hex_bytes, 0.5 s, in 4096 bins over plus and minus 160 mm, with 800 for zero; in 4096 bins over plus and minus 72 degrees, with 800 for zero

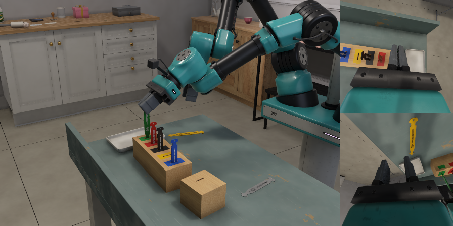R 67 450 1224, -19 98 -7, 21 -3 -98, 36. L -76 397 990, -72 57 -40, -48 0 88, 2. Camera 571, 0 39 92, 100 1 0

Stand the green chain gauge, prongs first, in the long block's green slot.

8008008008008008009E67038008AE800800800FFF
